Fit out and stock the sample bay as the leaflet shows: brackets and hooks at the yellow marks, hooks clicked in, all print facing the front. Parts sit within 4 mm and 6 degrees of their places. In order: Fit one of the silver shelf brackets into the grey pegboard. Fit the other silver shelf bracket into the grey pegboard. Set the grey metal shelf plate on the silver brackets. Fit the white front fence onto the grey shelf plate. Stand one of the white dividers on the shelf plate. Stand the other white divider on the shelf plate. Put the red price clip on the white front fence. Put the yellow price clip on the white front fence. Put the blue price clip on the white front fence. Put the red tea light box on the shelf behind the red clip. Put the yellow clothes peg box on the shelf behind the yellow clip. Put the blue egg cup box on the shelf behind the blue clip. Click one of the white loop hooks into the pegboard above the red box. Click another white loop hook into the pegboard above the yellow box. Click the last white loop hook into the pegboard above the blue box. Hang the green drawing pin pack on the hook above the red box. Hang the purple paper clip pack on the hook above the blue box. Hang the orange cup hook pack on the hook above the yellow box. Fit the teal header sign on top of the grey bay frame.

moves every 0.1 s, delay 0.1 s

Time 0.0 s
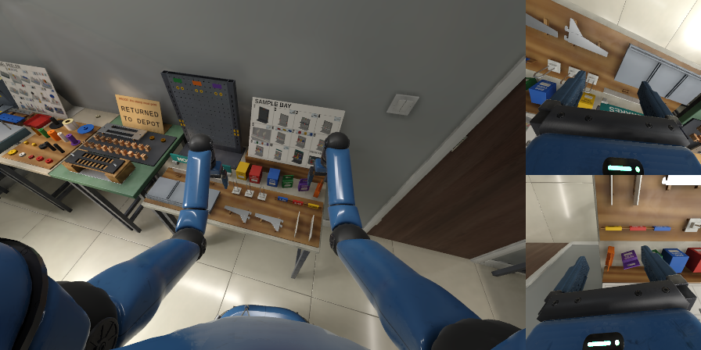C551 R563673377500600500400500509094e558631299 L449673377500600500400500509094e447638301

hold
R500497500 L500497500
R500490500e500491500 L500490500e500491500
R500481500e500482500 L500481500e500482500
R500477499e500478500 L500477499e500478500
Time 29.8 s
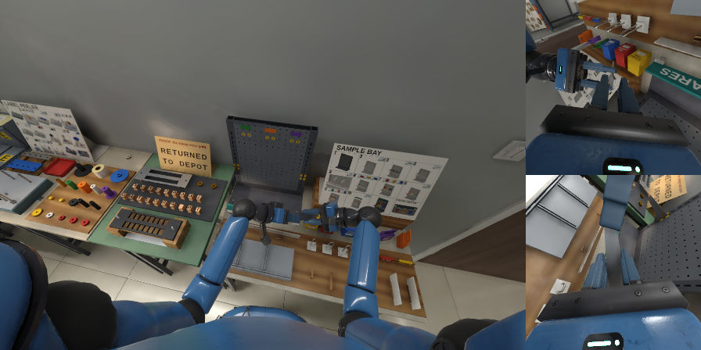C551 R541681344424556532483434573028e557653250 L533675338580559514442567546020e450653259

hold
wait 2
L499500500500500500480
hold
hold
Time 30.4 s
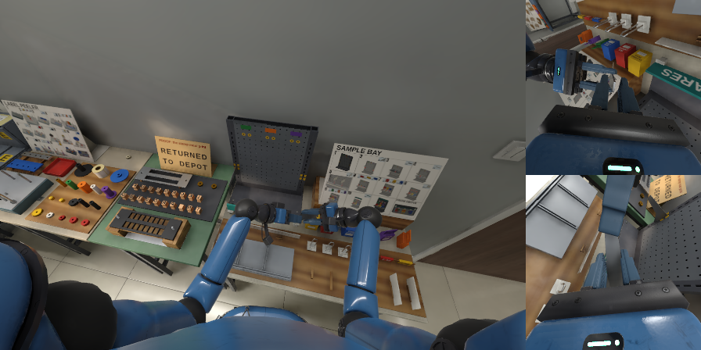C551 R541681344424556532483434573028e558653250 L534676338580559514442567546020e451653259

hold
hold
hold
hold
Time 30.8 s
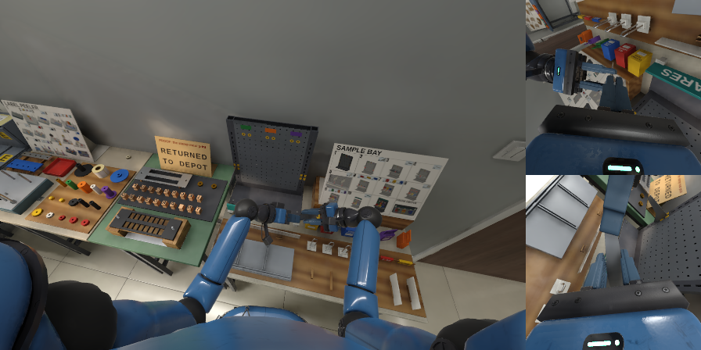C551 R541681344424556532483434573028e558653250 L534676338580559514442567546003e451653259

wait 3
R500499500501500500515
hold
L500500499
hold
hold
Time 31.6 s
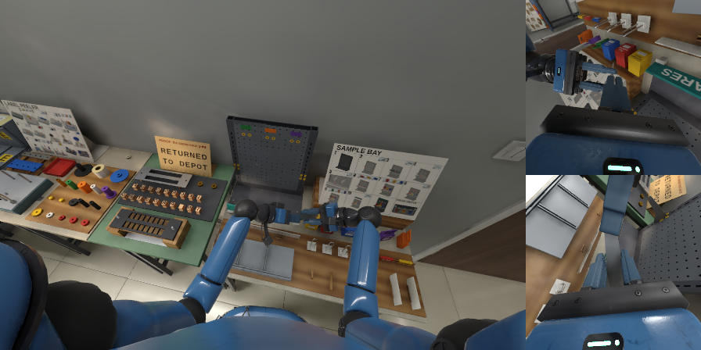C551 R541680344423556532482434573036e558653251 L534676338580559514442567546002e451653259

hold
hold
hold
R509494496500500500481
R519487492 L501499501501499500500
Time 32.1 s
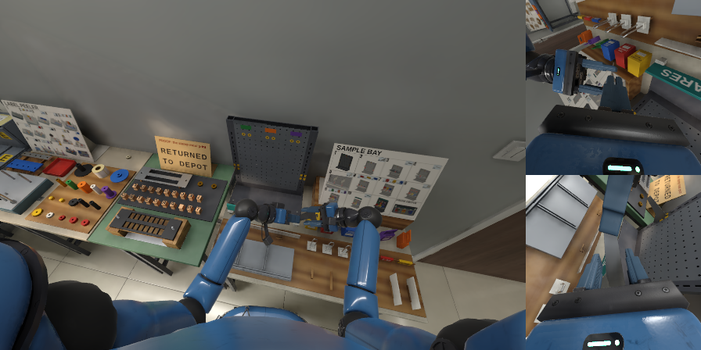C551 R541680344423556532482434573043e558653250 L534676338580559514442567546002e451653259

R526485489500500498500 L503501503503497503500
R530488486501499496500 L506504506505495505500
R533500482502496491500 L510504509507493507500
R535513478503494487500 L512504512509491509500
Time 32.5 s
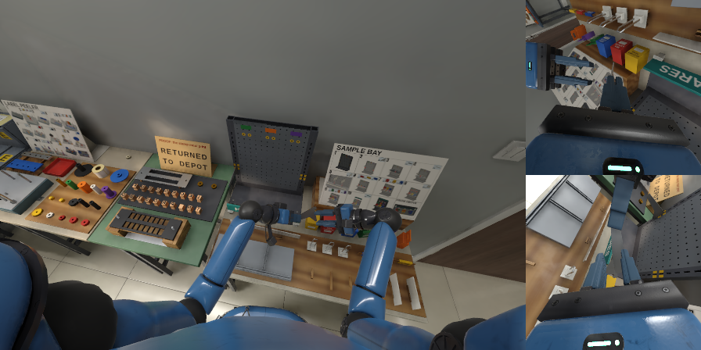C551 R554675338426559532479434572024e559653250 L536677340575562522436561546002e451653259

R534521477504492485500 L512502514511490508500
R532524477503492484500 L511501514512490507500
R531524477503492483500 L510501515512490507500
R532524477503491483500 L509502516512490507500
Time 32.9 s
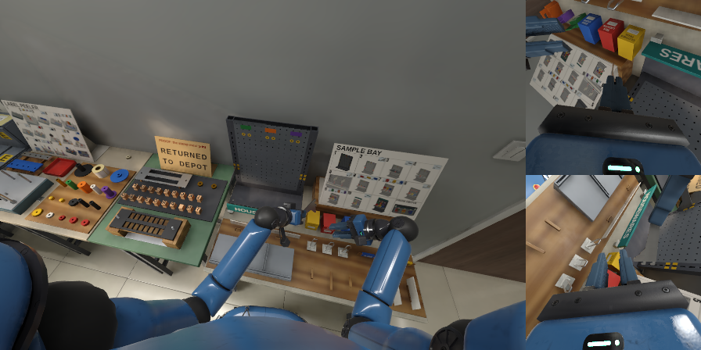C551 R566682329436571529459437566024e559653248 L540678346564565540424547544002e454653260

R534524476502491484500 L508504517512491507500
R536523476502492484500 L508506518512491507500
R538522475503492484500 L506507519512490507500
R539520475503491483500 L503507519512490507500
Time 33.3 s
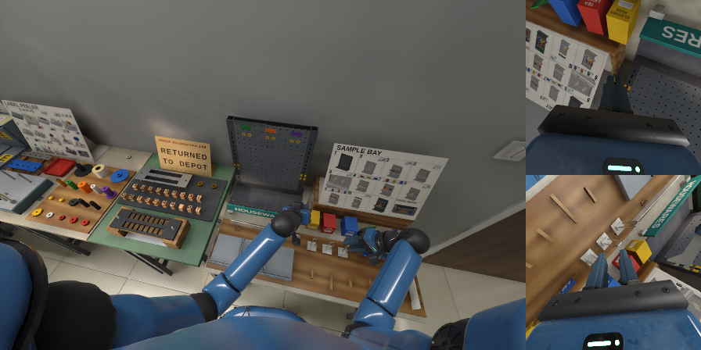C551 R583694318453585525435448556024e558653245 L545681354547561563412528539002e459652262

R540519475503491483500 L500509519512491508500
R541517475503492483500 L497509520512491508500
R542516475503492484500 L494509521512491507500
R542515475503491484500 L493507519511492507500
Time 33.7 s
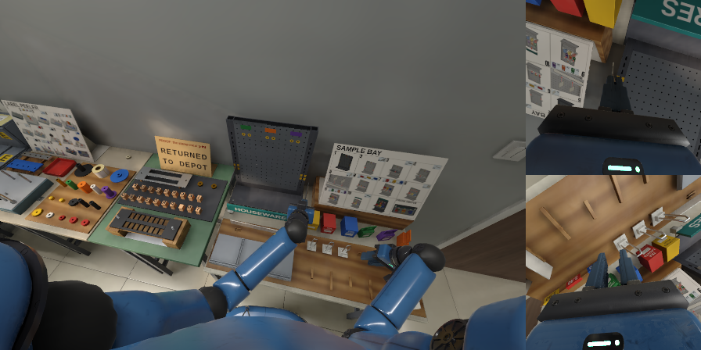C551 R599701308469592525420461545024e556653242 L545684362533554577406513531002e465650265

R541513475502491483500 L494505514509494505500
R540511474502491483500 L496503509506496503500
R538510473502491484500 L497501505504498502500
R536509472501491484500 L498500503503499501500
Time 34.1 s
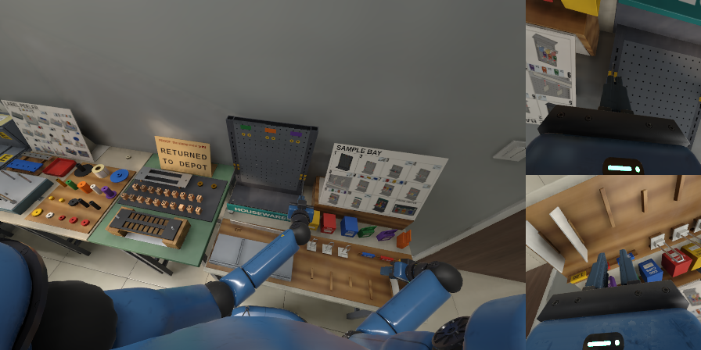C551 R619707295491596526407483531024e555653241 L543687369521544587403502522002e469649268

R529507476500493487500 L499500502
R521505482499495490500 L499499501501500501500
R511503490499497494500
R503501497
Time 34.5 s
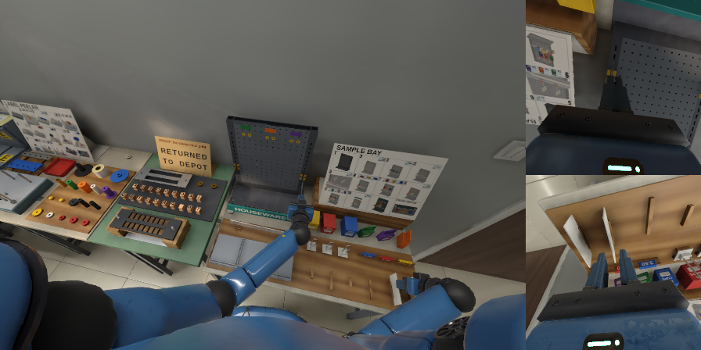C551 R629709286504596526403498522024e554653240 L543687370520543588402501522002e469648269

hold
hold
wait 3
L501499502
L501498503499499500500
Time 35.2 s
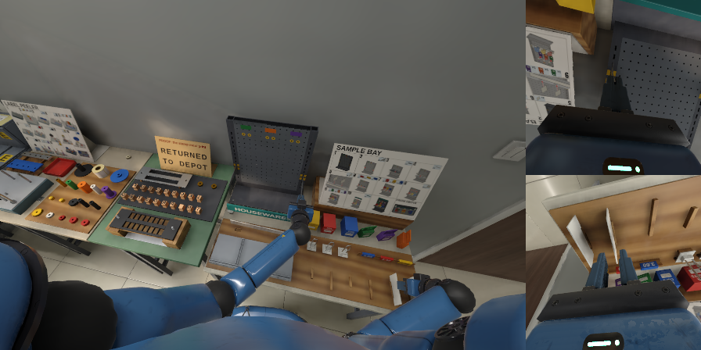C551 R630710286505597526402500521024e553653240 L543687370520543588402500522002e469648269

L501498504
L501499505
L501500506
L501499505500500500500
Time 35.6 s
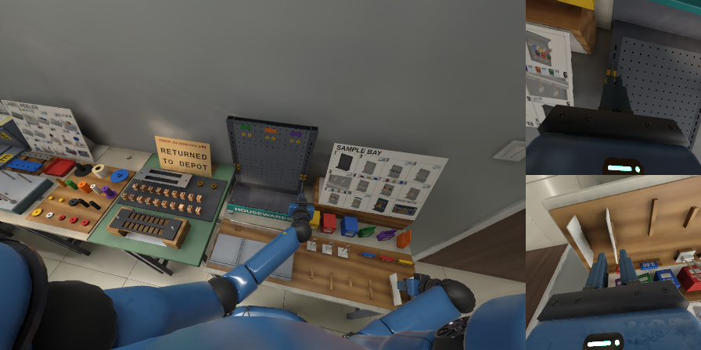C551 R630710286505597526402500522024e553653240 L543687372519544588402500521002e471648270

L501499505
L501499505
L501500504
L500502502
